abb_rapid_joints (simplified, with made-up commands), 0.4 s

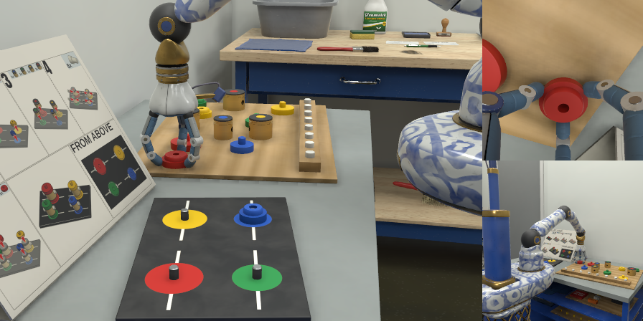R joints 3 57 9 69 -9 54 -83, 642 21 25, -1 0 -100, 1 100 0, 51, tips 0 -32 146, 29 17 146, -29 17 146. Torso joints 578. Base. Camera 318 1038 399, 18 -92 -34, -98 -19 0
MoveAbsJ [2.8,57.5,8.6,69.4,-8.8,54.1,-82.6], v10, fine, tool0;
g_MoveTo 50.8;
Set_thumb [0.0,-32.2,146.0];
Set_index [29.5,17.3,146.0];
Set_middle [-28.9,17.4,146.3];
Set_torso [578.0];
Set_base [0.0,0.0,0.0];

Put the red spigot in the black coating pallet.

MoveAbsJ [2.7,55.2,8.9,69.6,-8.6,56.2,-82.3], v30, fine, tool0;
g_MoveTo 35.8;
Set_thumb [0.0,-19.3,141.8];
Set_index [13.5,7.9,140.6];
Set_middle [-12.3,7.7,140.0];
Set_base [0.1,0.0,0.0];
